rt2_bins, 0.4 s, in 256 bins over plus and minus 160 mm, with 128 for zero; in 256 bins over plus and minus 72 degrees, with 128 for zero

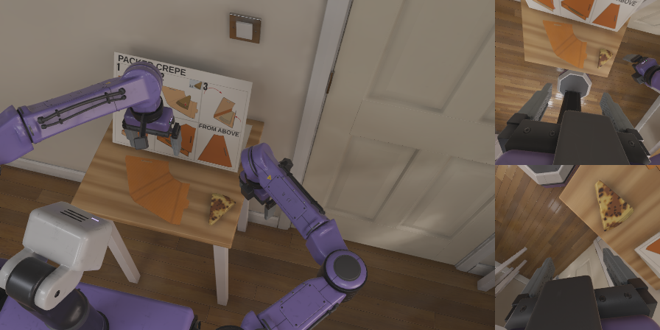R 528 -218 98, -2 -4 -100, 63 78 -4, 94. L 489 32 357, 0 0 -100, 0 -100 0, 94. Base. Camera -71 -280 1272, 52 8 -85, 21 -98 3

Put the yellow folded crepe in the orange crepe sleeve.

0 123 183 111 130 128 159 0 128 128 128 128 128 128 0 128 128 128
